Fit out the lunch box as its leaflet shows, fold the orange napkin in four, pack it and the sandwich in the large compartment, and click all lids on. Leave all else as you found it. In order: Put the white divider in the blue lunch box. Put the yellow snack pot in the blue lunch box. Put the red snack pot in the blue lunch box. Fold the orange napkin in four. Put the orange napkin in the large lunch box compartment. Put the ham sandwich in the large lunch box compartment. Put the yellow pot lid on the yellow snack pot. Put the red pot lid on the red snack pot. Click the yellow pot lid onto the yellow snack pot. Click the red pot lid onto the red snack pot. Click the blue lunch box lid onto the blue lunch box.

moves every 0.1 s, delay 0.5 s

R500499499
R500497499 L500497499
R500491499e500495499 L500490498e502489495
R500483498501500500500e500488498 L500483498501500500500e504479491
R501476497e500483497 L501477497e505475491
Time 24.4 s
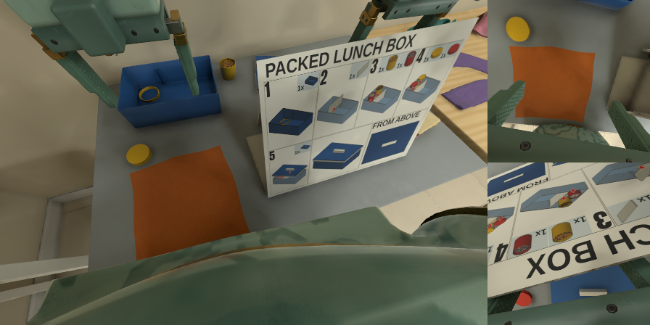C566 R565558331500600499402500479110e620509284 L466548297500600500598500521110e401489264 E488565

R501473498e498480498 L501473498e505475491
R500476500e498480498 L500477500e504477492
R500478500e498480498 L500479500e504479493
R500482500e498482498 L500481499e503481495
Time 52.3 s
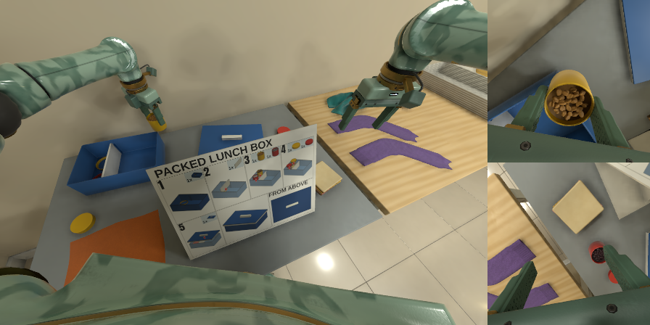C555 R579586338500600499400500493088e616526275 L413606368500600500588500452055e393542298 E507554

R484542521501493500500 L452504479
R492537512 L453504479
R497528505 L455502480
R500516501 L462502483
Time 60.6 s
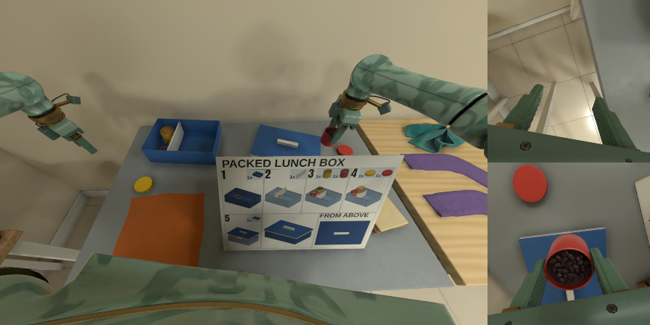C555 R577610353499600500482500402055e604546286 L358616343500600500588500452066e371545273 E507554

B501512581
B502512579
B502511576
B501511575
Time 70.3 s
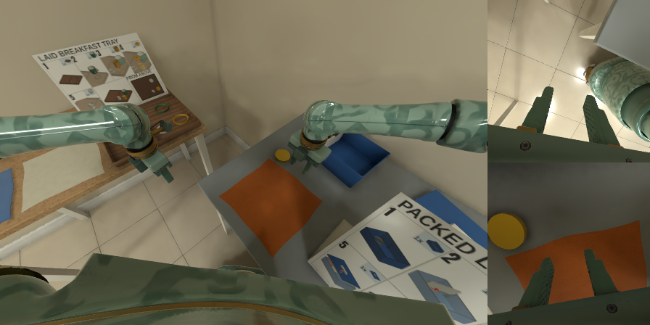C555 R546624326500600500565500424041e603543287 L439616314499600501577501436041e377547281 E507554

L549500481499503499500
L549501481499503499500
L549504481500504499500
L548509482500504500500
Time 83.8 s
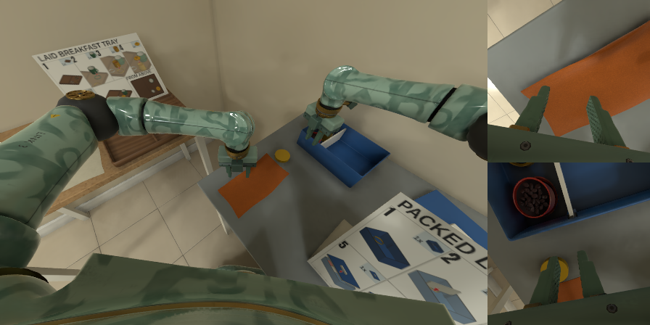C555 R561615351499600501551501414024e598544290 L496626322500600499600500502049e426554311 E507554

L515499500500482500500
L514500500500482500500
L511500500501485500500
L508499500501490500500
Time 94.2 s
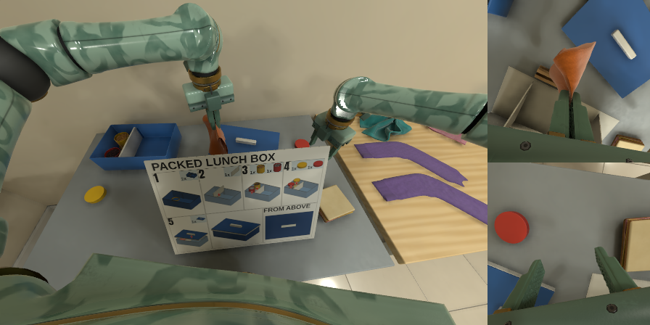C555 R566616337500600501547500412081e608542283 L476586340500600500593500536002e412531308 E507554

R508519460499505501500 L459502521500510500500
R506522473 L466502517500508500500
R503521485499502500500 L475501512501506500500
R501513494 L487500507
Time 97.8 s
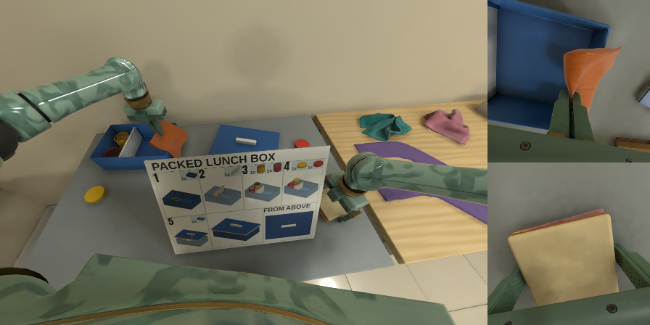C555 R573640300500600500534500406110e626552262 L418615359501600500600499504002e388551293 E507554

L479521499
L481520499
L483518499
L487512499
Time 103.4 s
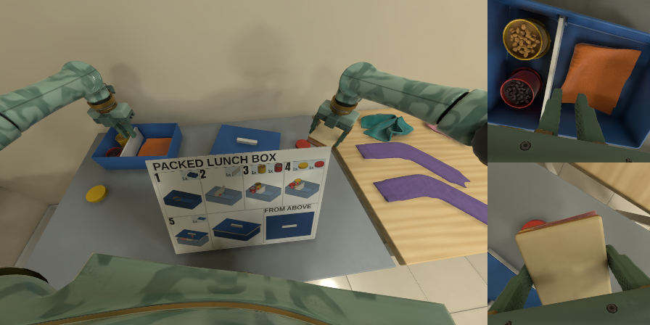C555 R572615354500600500575500434088e600546288 L390615358501600500600499504018e381552286 E507554

B503532572
B503533575
B503534576
B502534577
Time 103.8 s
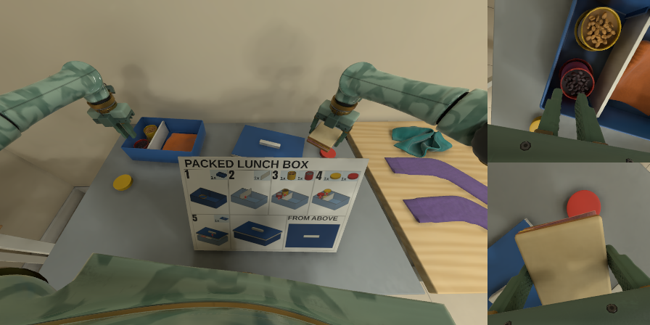C555 R572615354500600500576500434088e601546288 L391616358501600500600499504018e381552286 E507554

B502533574
B503532571
B503529565
B502526559
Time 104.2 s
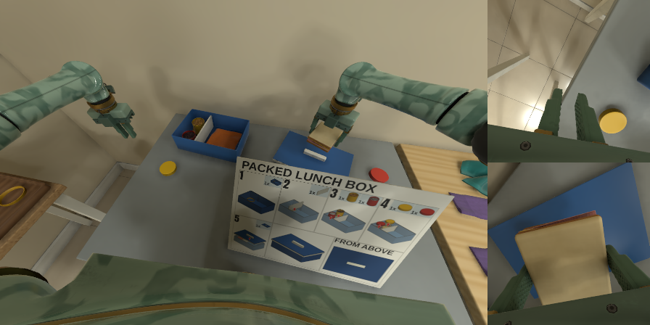C555 R572615354500600500576500434088e596546292 L391616358501600500600499504018e377552283 E507554

L501498499 B502523551
B502518540
B502513530
L502499499500500501500 B501508519
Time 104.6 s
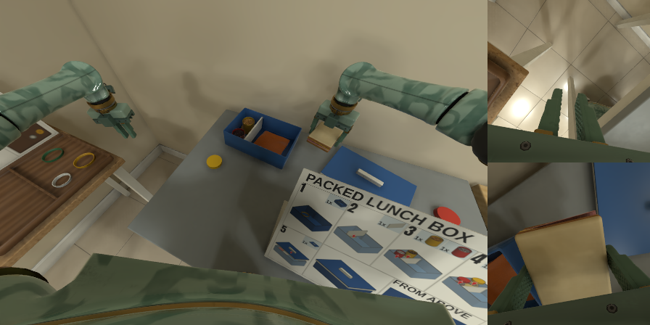C555 R573615354500600500576500434088e598546291 L391616358501600500600499504018e378552283 E507554

B500504508
hold
hold
hold
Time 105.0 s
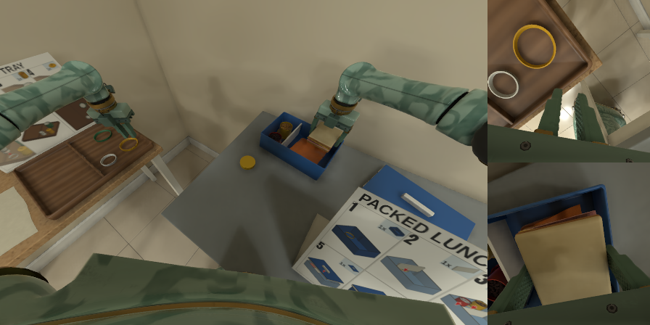C555 R573615354500600500576500434088e601546288 L391616358501600500600499504018e382552286 E507554

hold
hold
hold
hold
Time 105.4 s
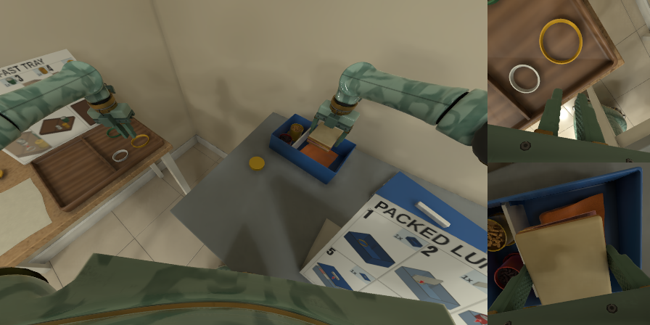C555 R573615354500600500575500434088e601546288 L391616358500600500600500504018e381552286 E507554

R504507494500501500500
R507517490500503500500
R506526493
R502531497
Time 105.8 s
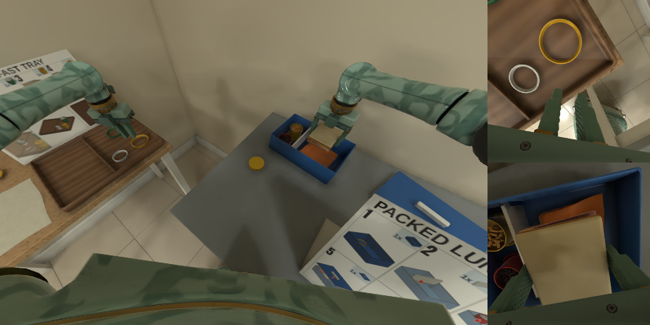C555 R572615354500600500575500434088e601546288 L391616358500600500600500504018e381552286 E507554

R500530500
R500527500
R500522499
R500517499
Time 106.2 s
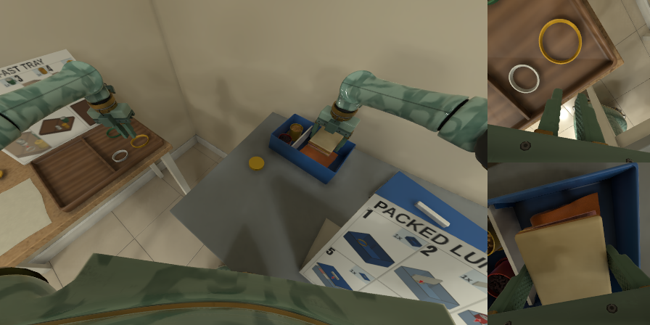C555 R574620352500600500574500432088e603547287 L391616358500600500600500504018e381552286 E507554

R500508500
R500502500
hold
hold
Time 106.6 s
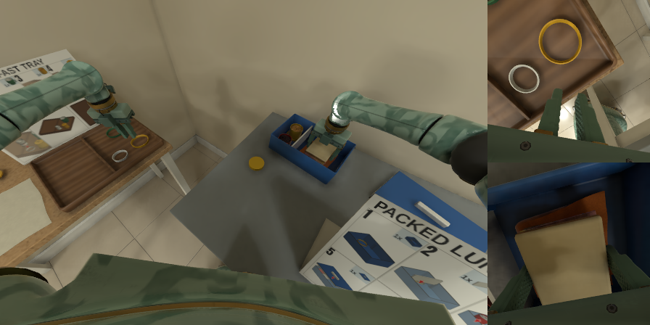C555 R575634351500600500574500432089e601555287 L391616358500600500600500504018e381552286 E507554

hold
hold
R499498500
hold
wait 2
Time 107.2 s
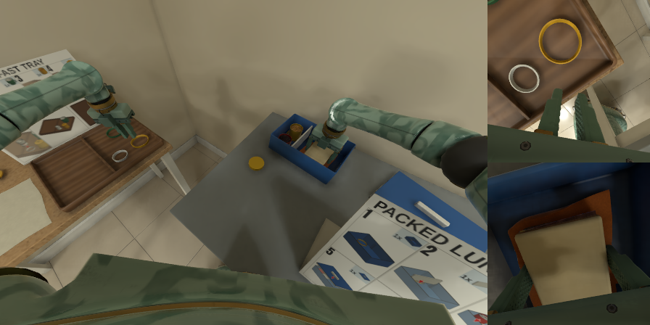C555 R575637351500600500574500432088e599558287 L391616358500600500600500504018e381552286 E507554

R500499500500500500521
hold
hold
hold
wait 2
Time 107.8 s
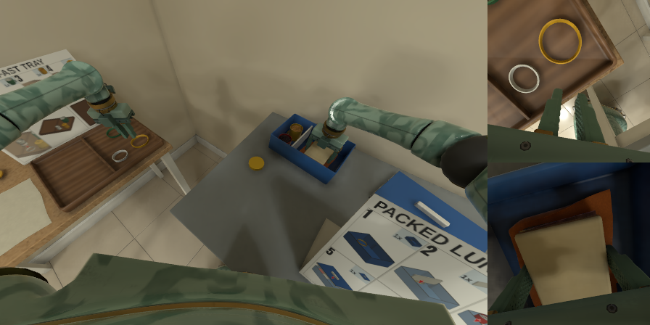C555 R574637351500600500574500432091e599558287 L391616358500600500600500504018e381552286 E507554

R500486499
R500472499
R500463499e508477500
R500461499
R500466499
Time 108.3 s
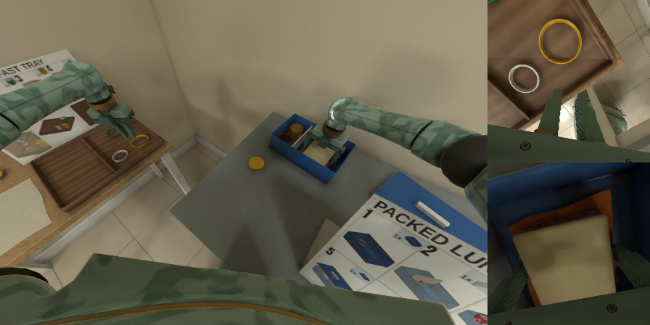C555 R574637352500600500574500432109e599558287 L391616358500600500600500504018e381552286 E507554

R500475499
R500486500
hold
hold
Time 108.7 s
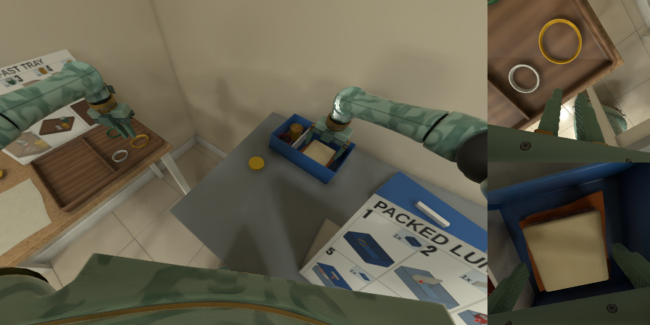C555 R574624352500600501574500432109e603549287 L391616358500600500600500504018e381552286 E507554

hold
B499498497
B497491488
B495482476
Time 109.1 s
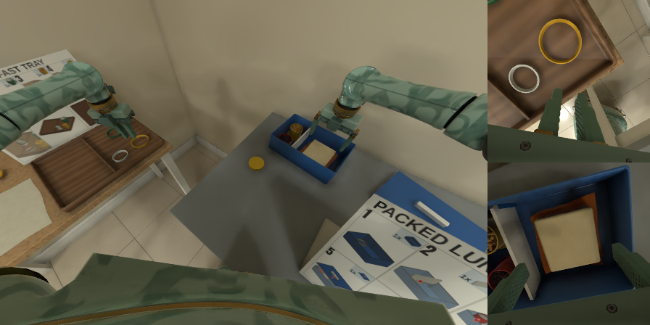C555 R574616352500600500574500432109e604546286 L391616358500600500600500504018e382552286 E507554

B492473464
B489464453
B486458444
B485454438
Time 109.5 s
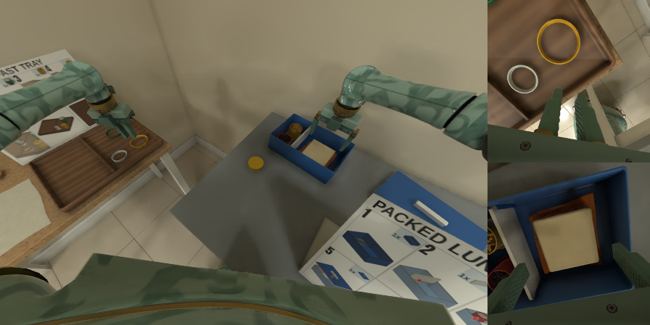C555 R575615351500600500574500432109e604546287 L391616358501600500600499504018e381552286 E507554

B484451435
B483450433
B482450433
B483452436
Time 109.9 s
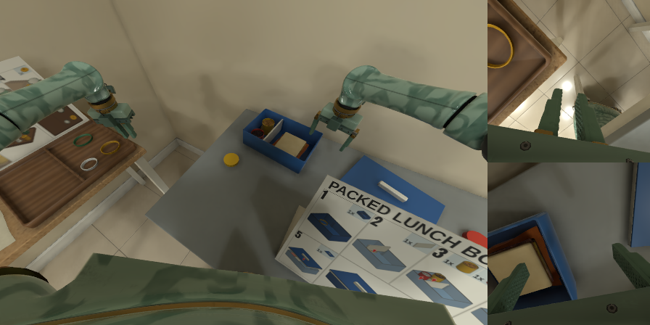C555 R575616351500600500574500432109e600546289 L391616358501600500600499504018e378552284 E507554

B486456441
B488463450
B490470460
B493478471
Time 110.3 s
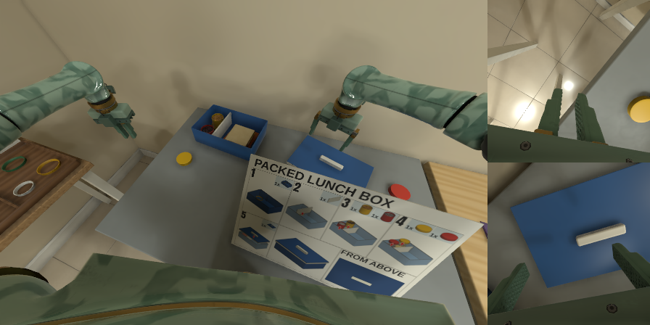C555 R574616351500600500574500432109e599546290 L391616358500600500600500504018e377552284 E507554

B497488483
hold
hold
hold
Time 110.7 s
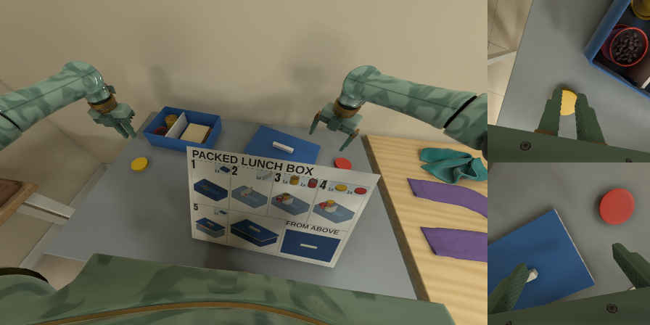C555 R574616351500600500574500432109e600546289 L391616358500600500600500504018e378552285 E507554

hold
hold
hold
hold
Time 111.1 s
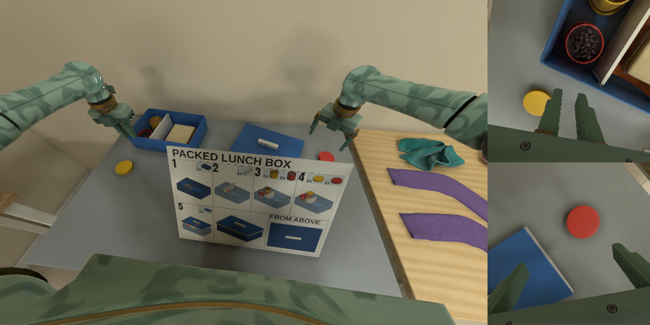C555 R574616352500600500574500432109e604546286 L391616358500600500600500504018e381552286 E507554

hold
hold
R513505497500505500489 L494510487500504500540
R524513494500510500478 L487522475500509500540
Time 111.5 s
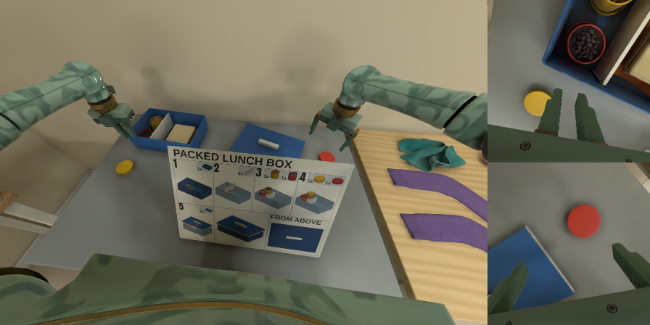C555 R574616352500600500574500432109e603546286 L391616358500600500600500504018e381552286 E507554

R524524493500514500500 L482527467501511500540
R518533495500515500500 L482529465501512500529
R510532498500510500500 L484525470500510500500
R504526499500504500500 L488520477499508500500
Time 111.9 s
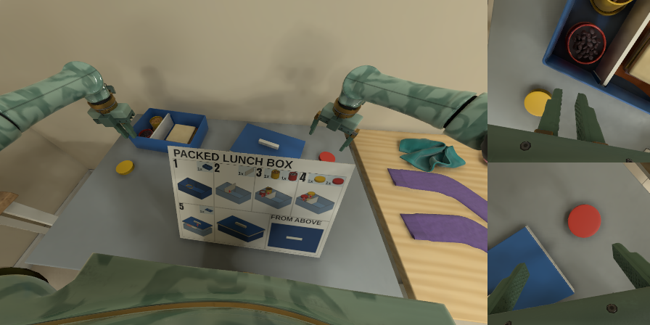C555 R576617351500600500572500430105e605546285 L390618355500600500600500502033e380552284 E507554

R501513500501501500500 L494510488
L498502496500501500500
L500499499
hold
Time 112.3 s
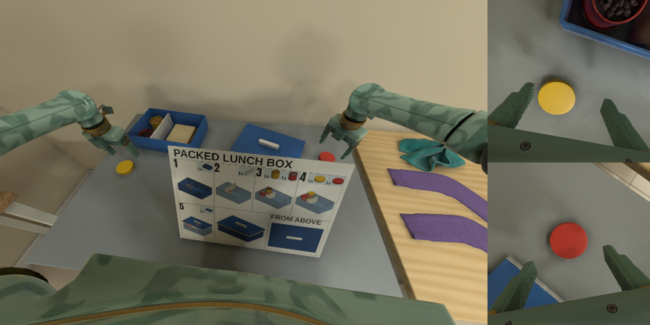C555 R584628349500600499558500418087e607551284 L383629343500600501599500486088e374554275 E507554

R500501499 L500501500
R501508500 L498508499
R501516501 L497515497
R500517502 L498517498
